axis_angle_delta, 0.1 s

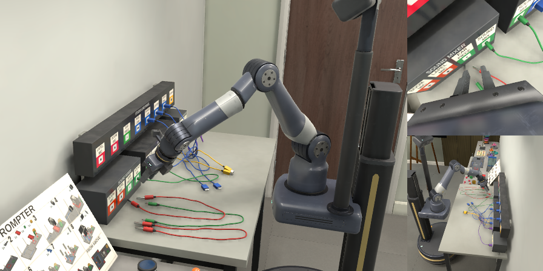R 593 289 95, 55 -22 -80, -37 -93 0, 28. Base. Camera 92 1609 758, 21 -92 -34, -97 -24 3

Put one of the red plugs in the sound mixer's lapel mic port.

position: 0.8 3.5 -2.1; rotation: 0.07 0.07 -0.99 9.1
base: 0.0 0.0 0.0
